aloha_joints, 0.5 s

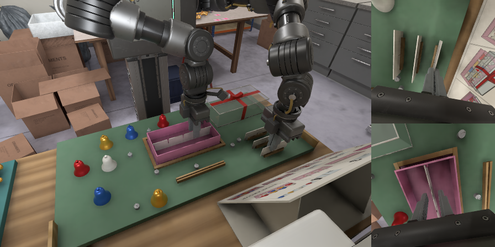R joints 101 -4 -114 88 -65 12 -89, 499 9 63, 0 0 -100, 100 3 0, 24. L joints 100 11 -126 61 -64 25 53, 653 209 60, -1 0 -100, 100 2 -1, 1. Torso joints 688. Base. Camera 963 -211 540, -70 29 -66, 38 93 0
[1.744, 0.195, -2.205, 1.061, -1.115, 0.436, 0.929, 0.01, 1.767, -0.069, -1.987, 1.540, -1.143, 0.211, -1.554, 0.22, 0.688, 0.000, 0.000, 0.000]

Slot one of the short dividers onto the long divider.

[1.878, 0.155, -2.173, 1.377, -1.079, 0.403, 0.744, 0.00, 1.819, 0.174, -1.921, 1.769, -1.223, 0.179, -1.221, 0.22, 0.688, 0.000, 0.000, 0.000]
